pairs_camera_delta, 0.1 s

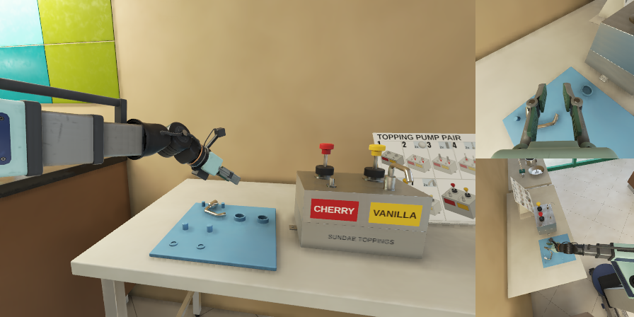R -21 60 684, 61 46 65, 66 17 -73, 30. Base. Camera 1100, 1 -98 -19

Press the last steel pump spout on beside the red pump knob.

position x=-62 y=+23 z=+32 rotation rx=+0.4 ry=-8.9 rz=-1.3 | base forward=+0 left=+0 turn_left=+0.0
